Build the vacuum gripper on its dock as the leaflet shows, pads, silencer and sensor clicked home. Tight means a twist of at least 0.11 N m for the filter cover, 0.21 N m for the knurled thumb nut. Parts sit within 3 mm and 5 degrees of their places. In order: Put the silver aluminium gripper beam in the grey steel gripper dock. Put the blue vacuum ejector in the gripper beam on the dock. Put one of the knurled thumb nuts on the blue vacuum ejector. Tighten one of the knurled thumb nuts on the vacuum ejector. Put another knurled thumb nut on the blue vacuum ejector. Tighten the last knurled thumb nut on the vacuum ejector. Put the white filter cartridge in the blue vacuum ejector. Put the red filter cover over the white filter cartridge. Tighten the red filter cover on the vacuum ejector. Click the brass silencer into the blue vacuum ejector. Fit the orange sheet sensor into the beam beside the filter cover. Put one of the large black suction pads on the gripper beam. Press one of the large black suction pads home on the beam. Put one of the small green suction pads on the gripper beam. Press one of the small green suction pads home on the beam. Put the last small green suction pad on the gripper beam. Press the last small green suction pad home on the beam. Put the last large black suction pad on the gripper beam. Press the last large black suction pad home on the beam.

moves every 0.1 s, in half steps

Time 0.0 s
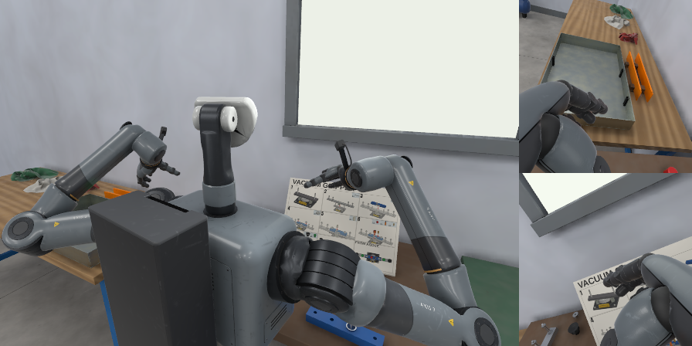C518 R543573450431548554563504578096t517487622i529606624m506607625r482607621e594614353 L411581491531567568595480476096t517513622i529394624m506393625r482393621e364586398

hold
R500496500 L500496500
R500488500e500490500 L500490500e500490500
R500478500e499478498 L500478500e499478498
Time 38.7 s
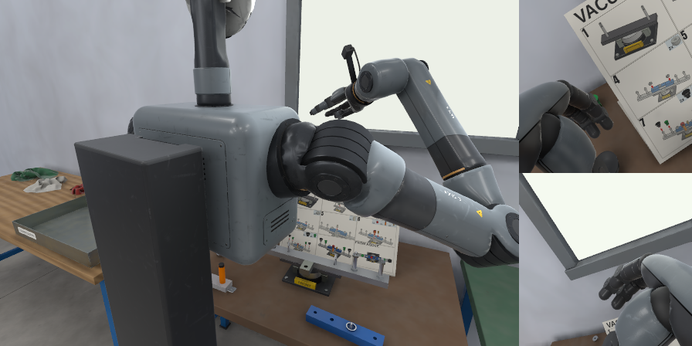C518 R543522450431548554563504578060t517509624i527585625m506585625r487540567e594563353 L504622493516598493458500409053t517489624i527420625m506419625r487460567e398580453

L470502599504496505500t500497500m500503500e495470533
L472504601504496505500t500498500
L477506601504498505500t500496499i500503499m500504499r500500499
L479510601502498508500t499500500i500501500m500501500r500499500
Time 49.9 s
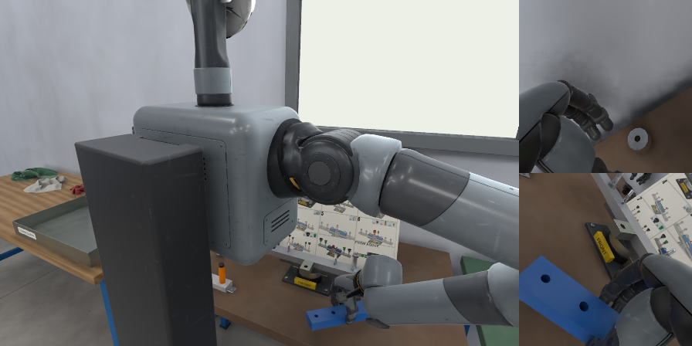C518 R553646399500600501478499598034t517521624i526571625m506571625r486542557e586544310 L496648568500600500464500407047t517485623i526421625m506422625r487460567e436574477

R499480502498462501500
R499478504498464501500
R500478506500464500500
R499480504500466500500
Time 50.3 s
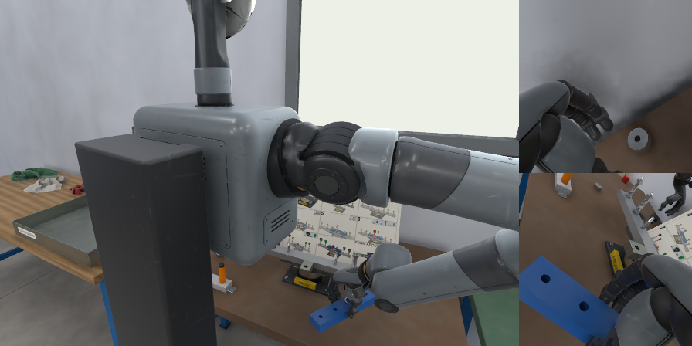C518 R553642400500600501449499586034t517521624i526571625m506571625r486542557e593535320 L496648568500600500464500407047t517485623i526421625m506422625r487460567e436574477

R497480505500466500500
R497480505500468500500
R498482507500470500500
R498482507498470499500
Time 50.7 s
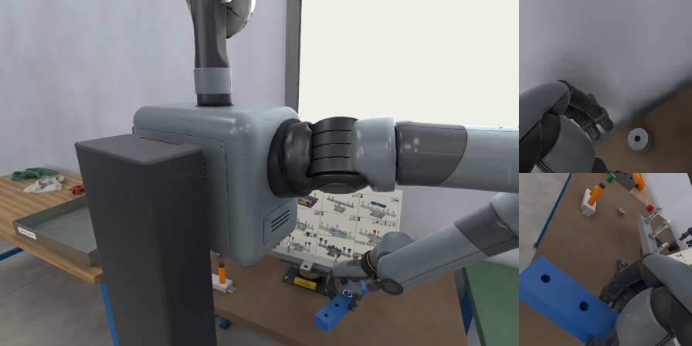C518 R552638401499600502430498571034t517521624i526571625m506571625r486542557e598525333 L496648568500600500464500407047t517485623i526421625m506422625r487460567e436574477

R500482506498472499500
R500484508499476498500
R499484509500476500500e503482539
R497480509500470500500e502486535
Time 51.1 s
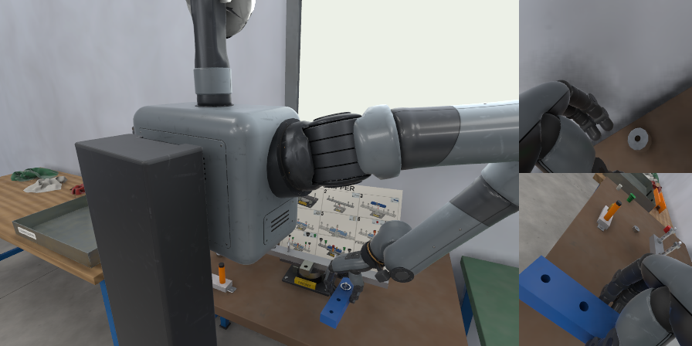C518 R552635402500600502419498558034t517521624i526571625m506571625r486542557e600517345 L496648569500600500464500407047t517485623i526421625m506422625r487460567e436574477

R497478505498464501500e501484537
R497476511498462501500e500480542
R496476516498462499500e500484540
R493474519499462498500e498490536
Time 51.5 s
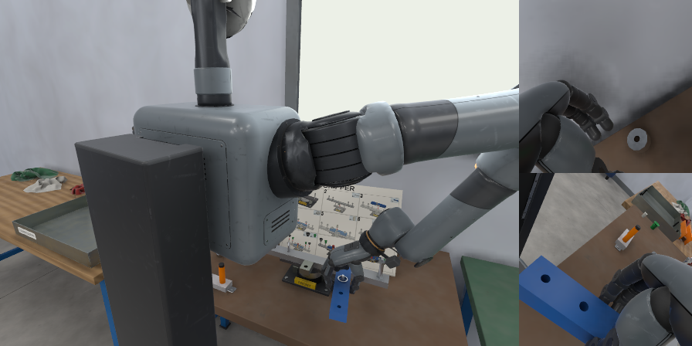C518 R552631404499600501406499535034t517521624i526571625m506571625r486542557e601513353 L496648568500600500464500407047t517485623i526421625m506422625r487460567e436574477

R494474521500462500500e499494532
R494474523498464501500e499500532
R494474523500464500500e499504530
R493474525500462500500e500510527
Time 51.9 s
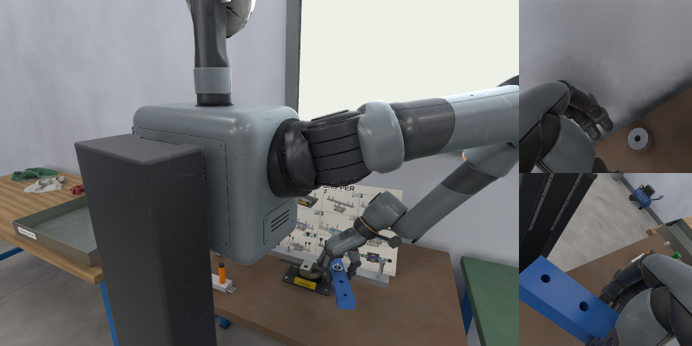C518 R551626409499600501400499507034t517521624i526571625m506571625r486542557e601513359 L496648568500600500464500407047t517485623i526421625m506422625r487460567e436574477

R492474530500462500500e500518527
R492476534500464500500e497514539
R490476535500464500500
R489476539500462500500
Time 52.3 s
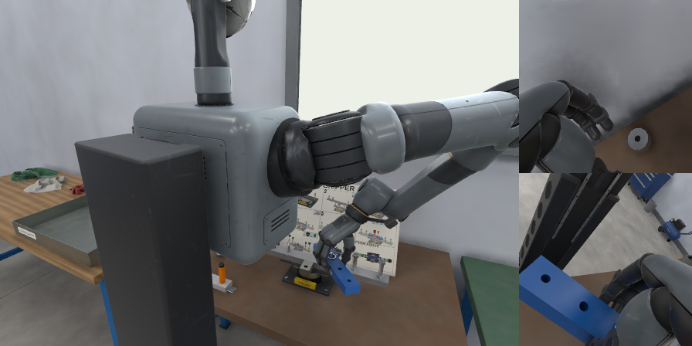C518 R549621416499600501403499475034t517521624i526571625m506571625r486542557e600515367 L496648569500600500464500407047t517485623i526421625m506422625r487460567e436574477

R490478543500462500500
R489482545500464500500
R487484548500464500500
R486486550500464500500
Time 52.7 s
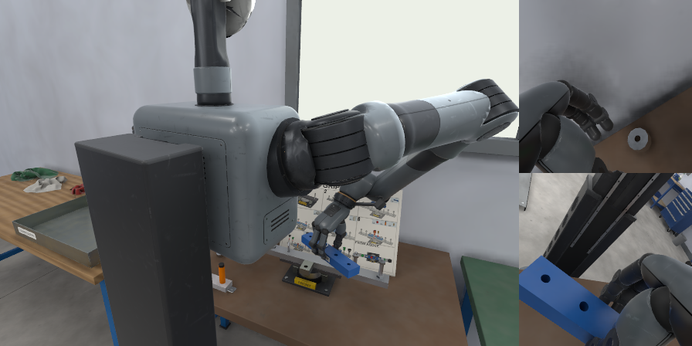C518 R547617426498600500414498449034t517521624i526571625m506571625r486542557e596515381 L496648569500600500464500407047t517485623i526421625m506422625r487460567e436574477

R485488555500464500500
R485492559500462500500
R484498563499462498500
R483506568501464498500
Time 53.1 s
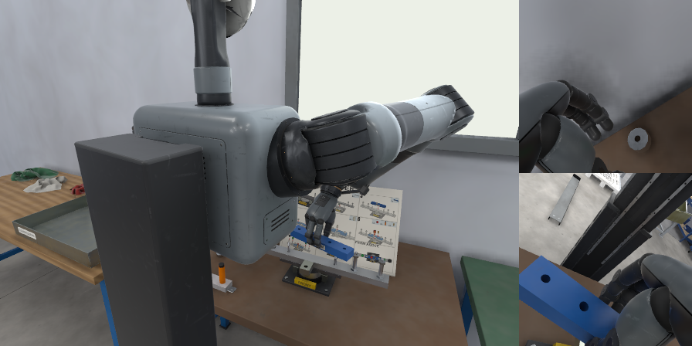C518 R544616438498600499432498427034t517521624i526571625m506571625r486542557e589518397 L496648568500600500464500407047t517485623i526421625m506422625r487460567e436574477

R483512568502464499500
R485522555502468499500
R489530541500474500500
R496528520500486500500
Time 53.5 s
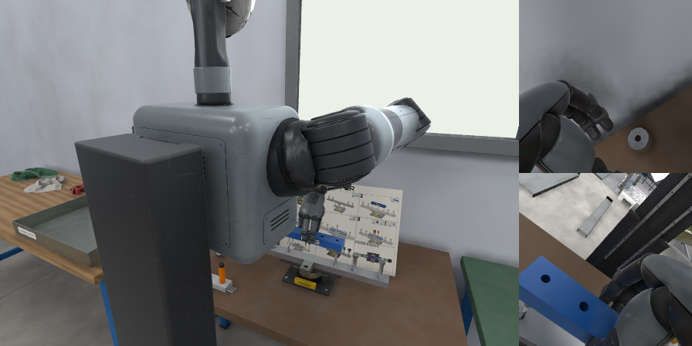C518 R541621451498600499451498413034t517521624i526571625m506571625r486542557e578526410 L496648569500600500464500407047t517485623i526421625m506422625r487460567e436574477

R499520504
R501510498
R501502498502500499500
hold
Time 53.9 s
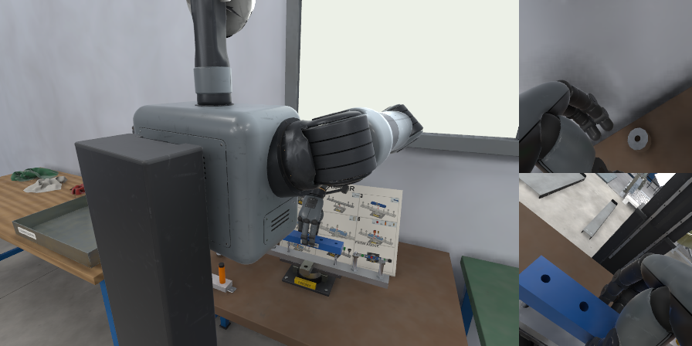C518 R541624452498600499453498412034t517521624i526571625m506571625r486542557e576528411 L496648568500600500464500407047t517485623i526421625m506422625r487460567e436574477

hold
hold
R499498498
R501502496502498499500
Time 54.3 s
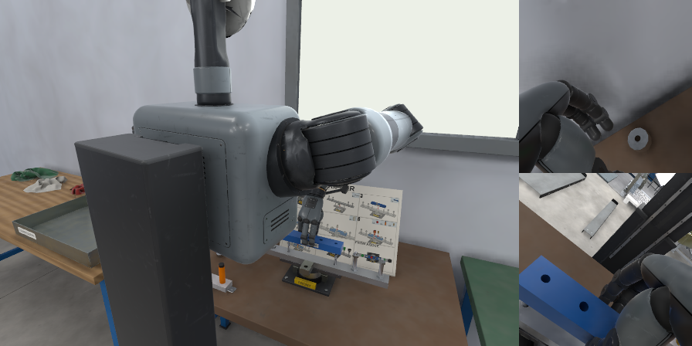C518 R541625452498600499453498412034t517521624i526571625m506571625r486542557e576528411 L496648569500600500464500407047t517485623i526421625m506422625r487460567e436574477

R502506493
R501506496
R499508498
R500508500
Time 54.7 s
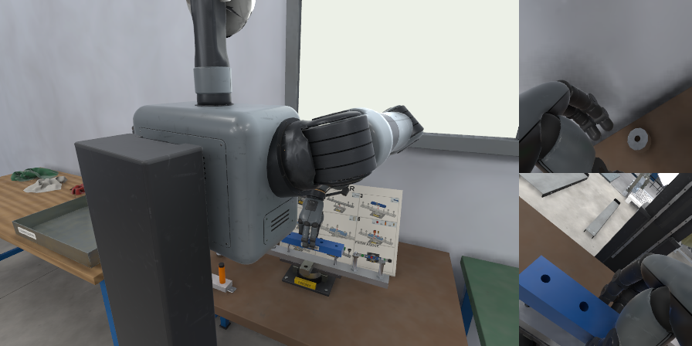C518 R541627451498600500454499411034t517521624i526571625m506571625r486542557e577529411 L496648569500600500464500407047t517485623i526421625m506422625r487460567e436574477

R500508500
R499508498
R498508499
R498508499
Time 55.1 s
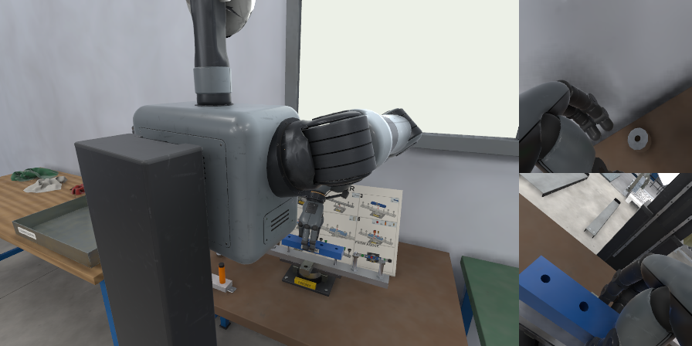C518 R541629451498600500454499411034t517521624i526571625m506571625r486542557e576531411 L496648569500600500464500407047t517485623i526421625m506422625r487460567e436574477

R500508500
R500508500t505534488m500483494
R500508500
R499508498
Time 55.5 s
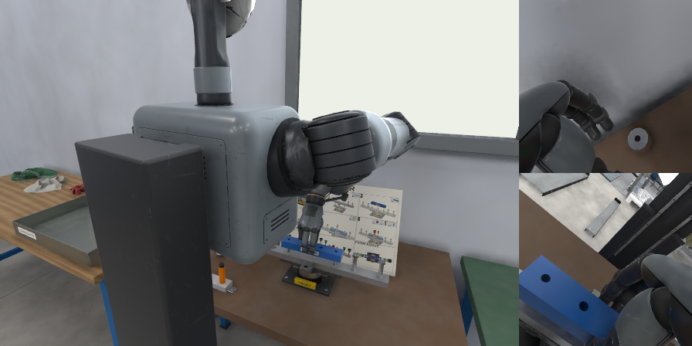C518 R541631451498600500454499411033t517521624i526571625m506571625r486542557e575532411 L496648569500600500464500407047t517485623i526421625m506422625r487460567e436574477

R499510498
R500498500
hold
R500498500
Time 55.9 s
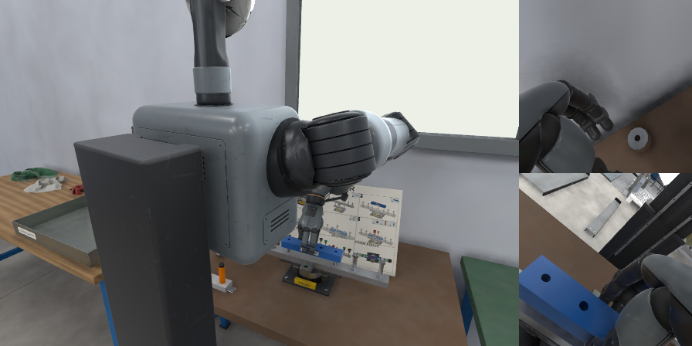C518 R541631451498600500454499411034t517521623i526571625m506571625r486542557e575532411 L496648568500600500464500407047t517485623i526421625m506422625r487460567e436574477

hold
hold
hold
hold
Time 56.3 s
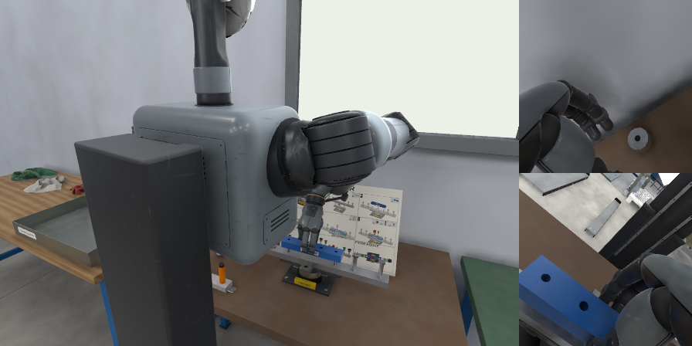C518 R541631451498600500454499411034t517521623i526571625m506571625r486542557e575532411 L496648568500600500464500407047t517485623i526421625m506422625r487460567e436574477

hold
R501496498499498498500
hold
hold
R500500500
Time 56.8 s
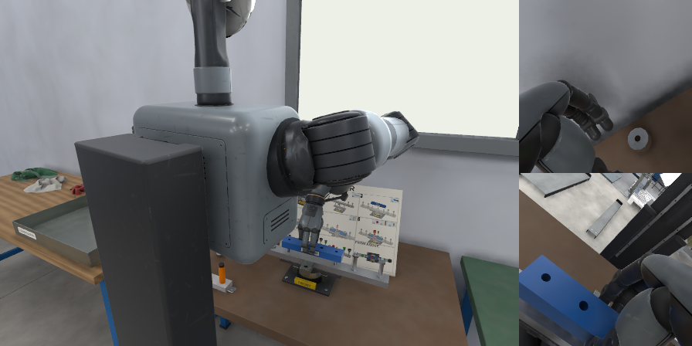C518 R541631451499600500455499411034t518521624i526571625m506571625r486542557e575532411 L496648569500600500464500407047t517485623i526421625m506422625r487460567e436574477

R500504500
R499506498
R499508498
R499508498
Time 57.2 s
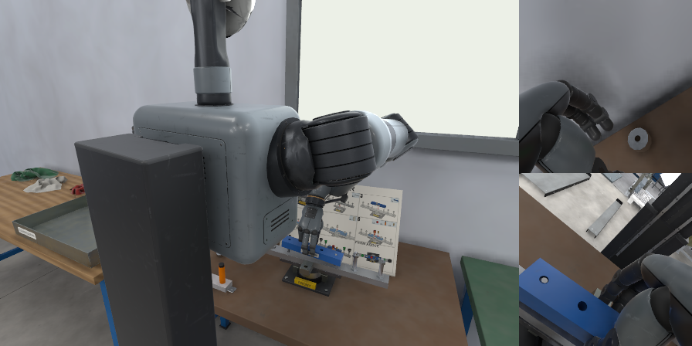C518 R541633451499600500455499411034t518521624i526571625m506571624r486542557e575533412 L496648569500600500464500407047t517485623i526421625m506422625r487460567e436574477

R500510500498500501500
R500508500
R500508500
R500506500t503533489
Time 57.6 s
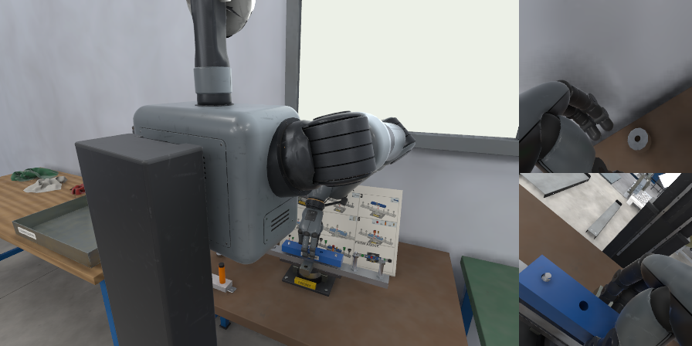C518 R541636451498600499455498411034t518521624i526571625m506571625r486542557e574536412 L496648569500600500464500407047t517485623i526421625m506422625r487460567e436574477

R499506498
R499506498
R499508498
hold
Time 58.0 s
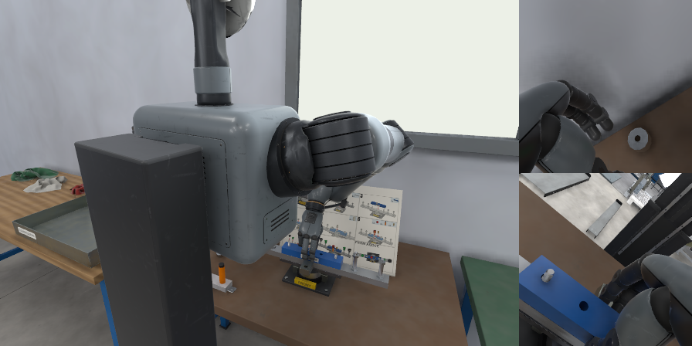C518 R541637451498600499455498411034t517521624i526571625m506571625r486542557e574537412 L496648569500600500464500407047t517485623i526421625m506422625r487460567e436574477

R500500500
hold
hold
R500498500
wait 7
R500500500t502528491i499485496m500486495
Rt501512498i500494499m500494499
Rt500499500i500501500m500501500
Rt500499500
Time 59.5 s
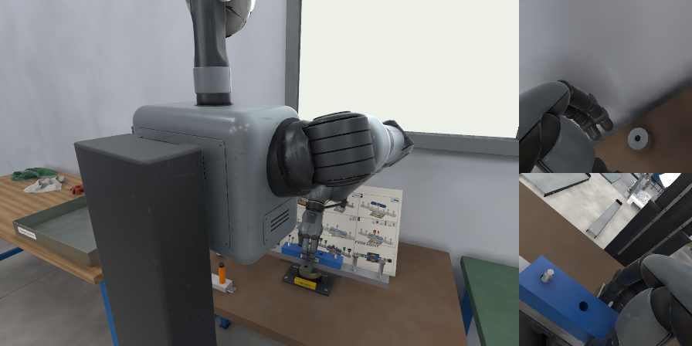C518 R541637451498600499455498411037t517519624i526572625m506572625r486542557e573537412 L496648568500600500464500407047t517485623i526421625m506422625r487460567e436574477

R500500500t500499500i500502500m500502500
Rt500499500i500502500m500502500
Rt500496500i500504500m500504500
Rt500491500i501509500m500509500r500499505
Rt500493500i501507500m500507500
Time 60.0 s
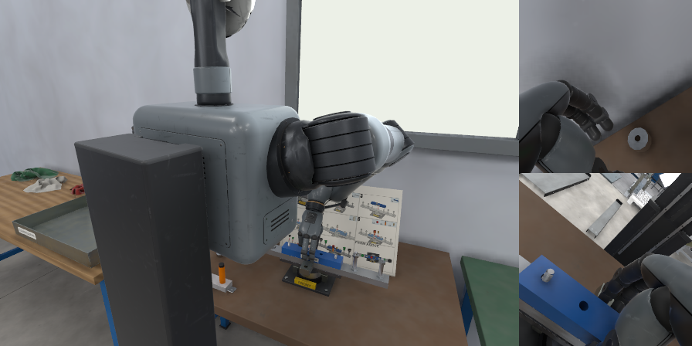C518 R541637451498600499455498411046t517515624i526577625m506577625r487542557e574537412 L496648569500600500464500407047t517485623i526421625m506422625r487460567e436574477

Rt500496500r500499505
R500498500t499500500r500499505
R500482500r500499505
R500460500500502500500t500501500
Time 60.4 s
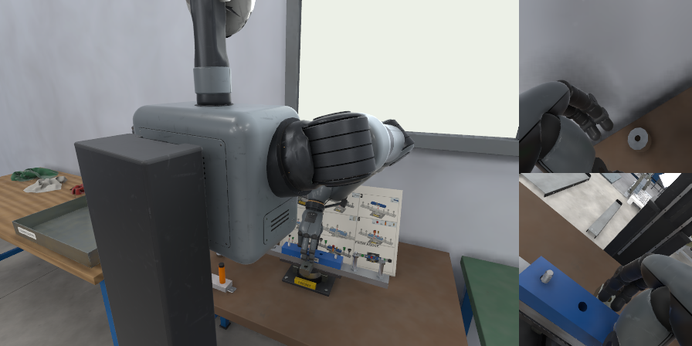C518 R541637451498600499455498411054t517511624i527582625m506582625r487541564e574536412 L496648568500600500464500407047t517485623i526421625m506422625r487460567e436574477

R501452498499514496500
R505456496498528494500r500500501
R511464495496534493500
R517466493494536494500t500502500i500498500m500498500
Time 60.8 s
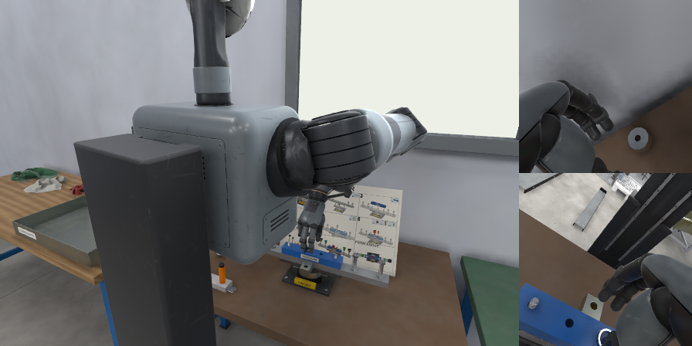C518 R542627450501600498443499418053t517512624i527582625m506582625r487540566e579529409 L496648568500600500464500407047t517485623i526421625m506422625r487460567e436574477

R520470490494538494500t500503500
R522472489494536495500t501513499i500494500m500493499r500500498
R526472488493536496500t500502500i500498500m500498500r500499500
R528472487493536496500r500500501
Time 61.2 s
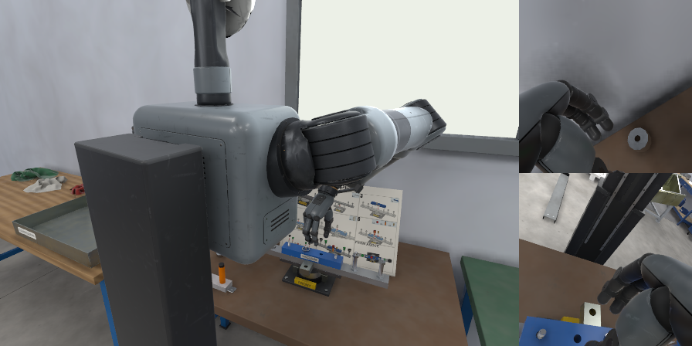C518 R547620448505599492420499439041t518520623i526578625m506577624r487540566e585524403 L496648568500600500464500407047t517485623i526421625m506422625r487460567e436574477

R527476485493536496500m500502500r500500501
R527478485493536496500
R529480485493536496500
R531480486491536497500
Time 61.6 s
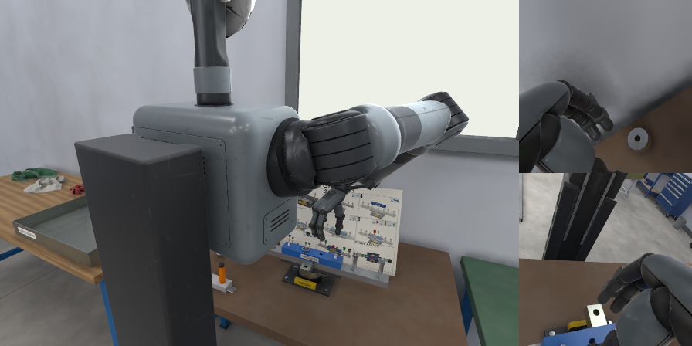C518 R553615444506599484407499463047t517515624i526578625m506579624r487540567e590521395 L496648568500600500464500407047t517485623i526421625m506422625r487460567e436574477

R531480484491536499500e517478468
R531480484491536499500e517478466
R531482484491536499500
R533484484491536499500
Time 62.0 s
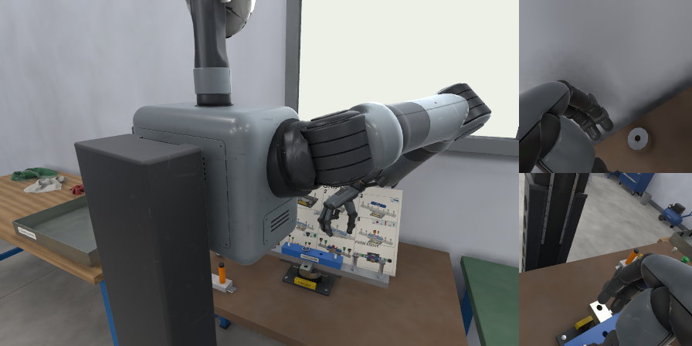C518 R560610441502597477400499490047t517515624i526578625m506579624r487540567e594517388 L496648569500600500464500407047t517485623i526421625m506422625r487460567e436574477

R533484484491536499500
R533484484492536500500
R533484484492536502500
R535486483490536503500
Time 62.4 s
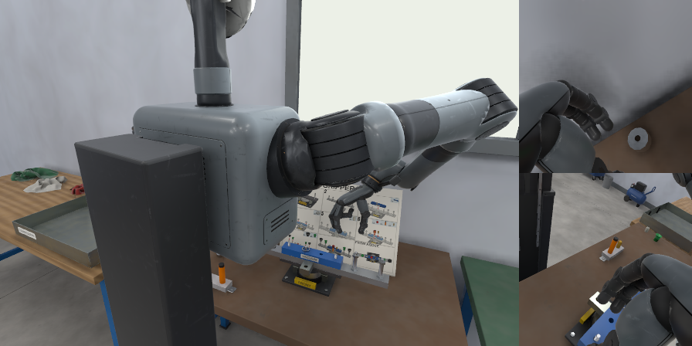C518 R567607437494596471402500518047t517515624i526578625m506579624r487540567e597515379 L496648568500600500464500407047t517485623i526421625m506422625r487460567e436574477

R535486483490536503500
R535486483492536502500
R534488481492536502500
R534488481491536505500
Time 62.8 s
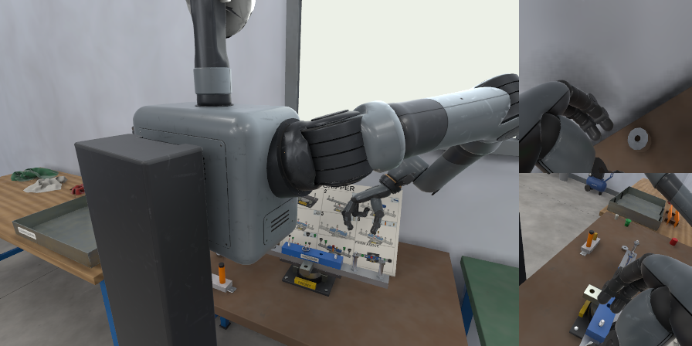C518 R574604434484593468410500544047t517515624i526578625m506579624r487540567e599513369 L496648569500600500464500407047t517485623i526421625m506422625r487460567e436574477

R534488481491536505500
R534488481493536504500
R536490481493536504500e506504450
R536490481494536506500
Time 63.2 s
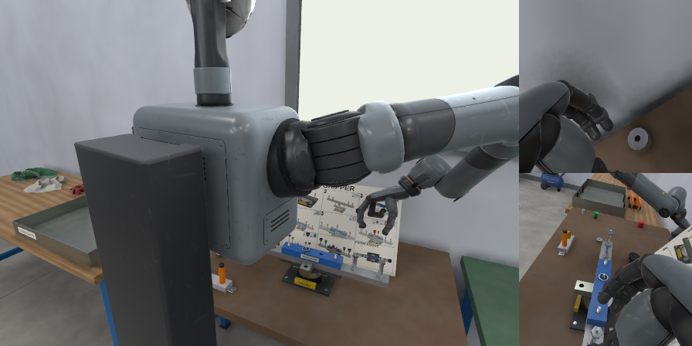C518 R581601430472590468425500567047t517515624i526578625m506579624r487540567e601513359 L496648569500600500464500407047t517485623i526421625m506422625r487460567e436574477

R538490480494536506500
R536490481495536506500
R535492479496536507500
R535494479494536508500
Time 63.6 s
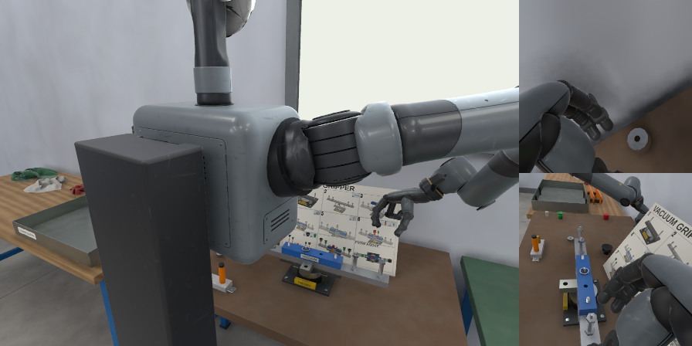C518 R588599426461588473444500583047t517515624i526578625m506579624r487540567e600513349 L496648568500600500464500407047t517485623i526421625m506422625r487460567e436573477

R535494479496536507500
R535496479496536507500
R535498477497536509500
R535500477499536509500
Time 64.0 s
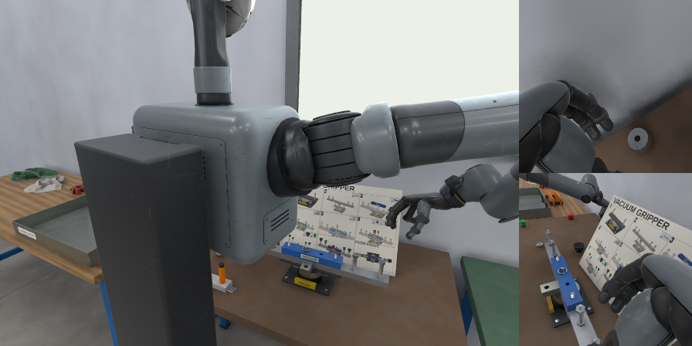C518 R596598421448584484471501596047t517515624i526578625m506579624r487540567e599513340 L496648568500600500464500407047t517485623i526421625m506422625r487460567e436573477

R531506478498532507500
R522512483498528507500
R512514490499520504500
R503516495501510502500
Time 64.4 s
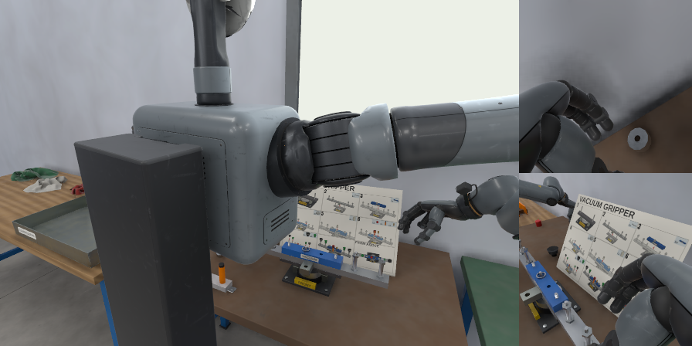C518 R601600418441581494492501600047t517515624i526578625m506579624r487540567e598513335 L496648568500600500464500407047t517485623i526421625m506422625r487460567e436573477

R498512499500504500500
hold
hold
hold
hold
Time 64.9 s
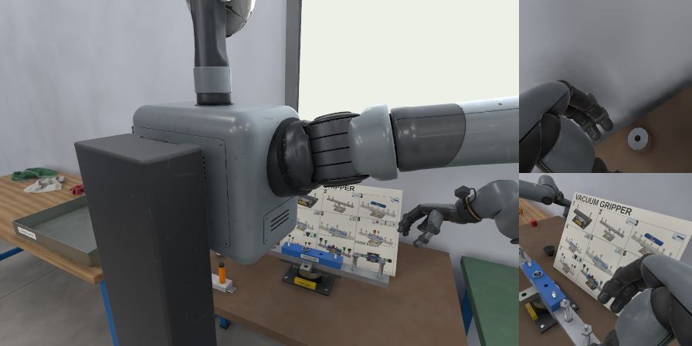C518 R601602418441581495493501600047t517515624i526578625m506579624r487540567e598514334 L496648568500600500464500407047t517485623i526421625m506422625r487460567e436573477

Re498506494
L500498500
Re498510494 Le492508502
hold
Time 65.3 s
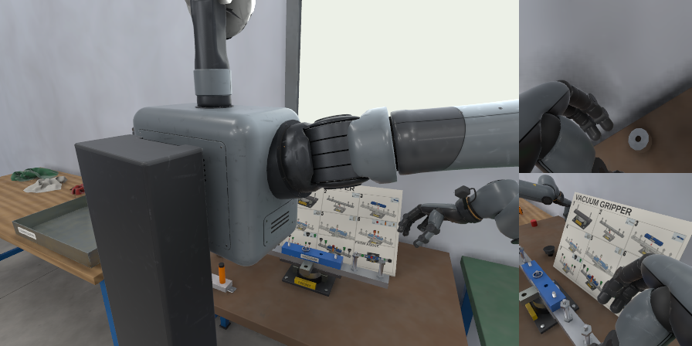C518 R601602418441581495493501600047t517515624i526578625m506579624r487540567e597515333 L496648569500600500464500407047t517485623i526421625m506422625r487460567e435574477

Re496512493 Le490514501
R501498502e495516491 Le486518502
R500498500e495518489 Le484522503
Re495518489 Le487520504
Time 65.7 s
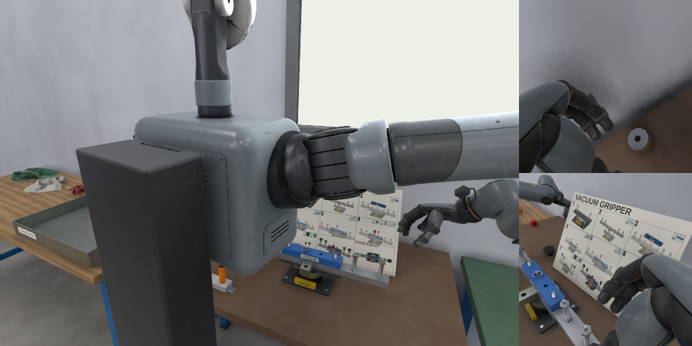C518 R601602418442581495493501600047t517515624i526578625m506579624r487540567e596518332 L496648569500600500464500407047t517485623i526421625m506422625r487460567e433578477

Re495522489 Le487522504
Re495524489 Le485524505
Re492526488 Le485526505
Re492530488 Le485528505
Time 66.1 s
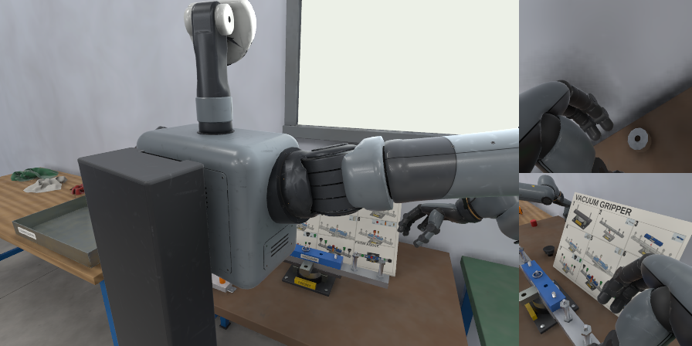C518 R601602418442581495493501600047t517515624i526578625m506579624r487540567e595523329 L496648568500600500464500407047t517485623i526421625m506422625r487460567e429583478

Re491532486 Le485528505
Re492534488 Le487528506
Re492534488 Le487528506
Re492534488 Le489530505
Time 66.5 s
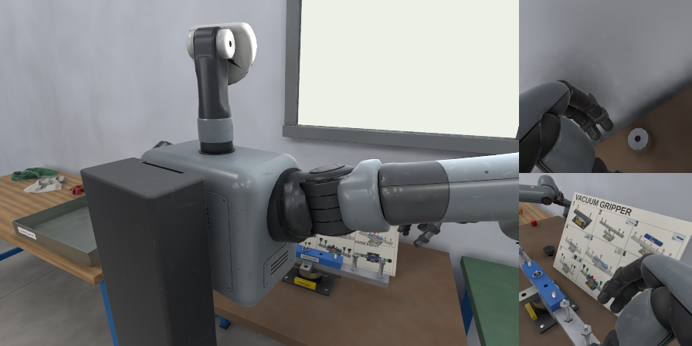C518 R601602418442581495493501600047t517515624i526578625m506579624r487540567e593531326 L496648569500600500464500407047t517485623i526421625m506422625r487460567e426590479

Re493536490 Le489530505
R500498500e493538490 Le489528505
Re493538490 Le491528505
Re493536492 Le491528505
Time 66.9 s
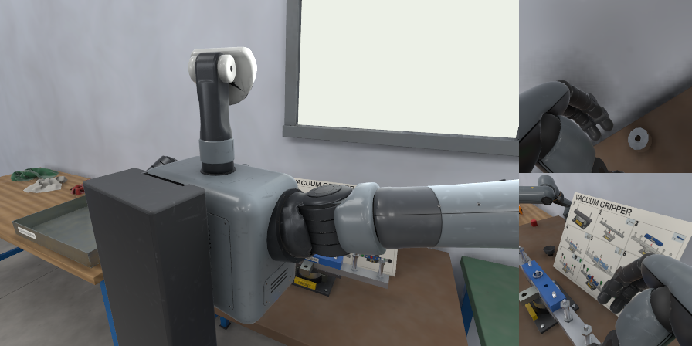C518 R601602418442581495493501600047t517515624i526578625m506579624r487540567e592539324 L496648569500600500464500407047t517485623i526421625m506422625r487460567e424596481

Re493538492 Le494528506
Re495540491 L500498500e494528506
R500500500501500502500e496538493 Le494528506
R500500500e496538493 L499500498e495528506
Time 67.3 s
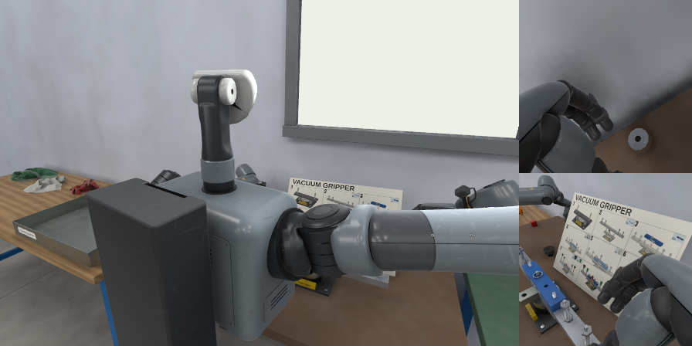C518 R601602418441581495493501600047t517515624i526578625m506579624r487540567e590547322 L496648569500600500464500407047t517485623i526421625m506422625r487460567e423602482

Re496536495 Le495526506
Re496534495 Le497524505
Re497534497 Le498524507
Re497536497 Le498524507
